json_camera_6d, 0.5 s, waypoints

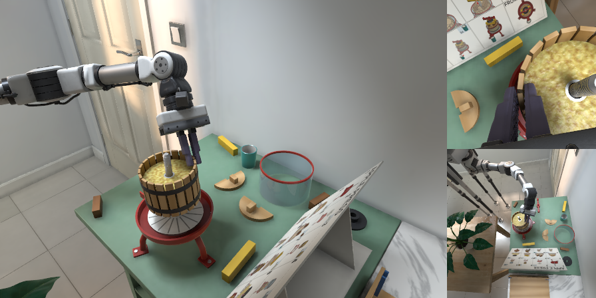R -70 26 696, 24 97 4, -87 24 -42, 9. Base. Camera 646, -2 -83 -55
{"arm": {"position": [-0.070, 0.026, 0.696], "rotation": [0.421, -0.069, -0.905, -0.874, 0.237, -0.425], "gripper": 0.009}, "base": [0.000, 0.000, 0.000]}

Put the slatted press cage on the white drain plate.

{"arm": {"position": [-0.070, 0.065, 0.724], "rotation": [0.426, -0.073, -0.902, -0.873, 0.229, -0.431], "gripper": 0.000}, "base": [0.000, 0.000, 0.000]}
